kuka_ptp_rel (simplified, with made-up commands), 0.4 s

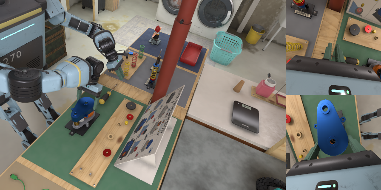R joints 102 -3 -103 77 -92 97 171, 434 15 105, 1 -35 -94, -100 1 -2, 87. L joints 49 49 -39 120 -141 90 50, 491 285 115, 51 2 -86, 6 -100 1, 12. Torso joints 498. Base. Camera 841 -521 884, -17 68 -71, 91 39 16

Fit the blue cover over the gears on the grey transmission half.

R: PTP_REL {A1 -2.62, A2 -0.90, A3 -1.83, A4 -1.96, A5 -1.89, A6 -2.16, A7 -0.33}
R: GRIP(75.0)
L: PTP_REL {A1 -0.05, A2 0.06, A3 0.03, A4 0.02, A5 0.03, A6 -0.06, A7 0.00}
